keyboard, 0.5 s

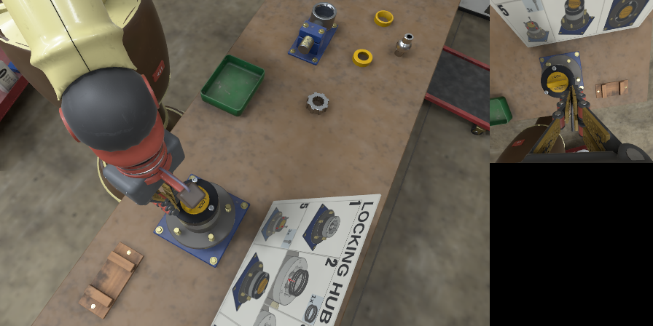R -124 538 168, -1 100 -1, -57 -1 -82, 4. Camera 726, 1 91 40, 100 -1 0

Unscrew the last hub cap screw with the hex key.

> a1 f3 q6 x4
